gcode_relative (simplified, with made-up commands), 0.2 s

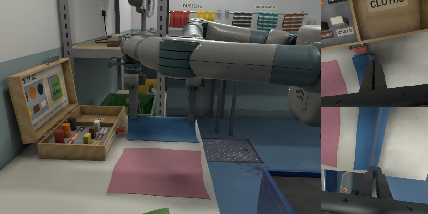R 478 -37 74, 0 0 -100, 9 -100 0, 10. L 696 -18 73, 0 0 -100, 9 -100 0, 2. Base. Camera 444 941 426, 15 -94 -31, -99 -16 1

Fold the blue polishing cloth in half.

T1 G91 G1 X2.1 Y-16.5 Z-14.9 A0.0 B0.0 C0.0 S7.0
T2 G91 G1 X1.3 Y-15.7 Z-14.3 A0.0 B0.0 C0.0 S3.1
